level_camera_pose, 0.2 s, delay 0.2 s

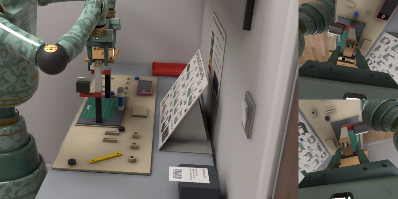R -170 482 1475, 1 98 20, -100 0 5, 46. L -161 482 1679, -1 98 -21, 100 0 -4, 46. Base. Camera 741, 2 39 92, 100 -4 0
R458620619501598520400500505046 L460621670499598479600500496046 B500500500

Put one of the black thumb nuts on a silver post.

R458615618 L460615670499598479600501498046
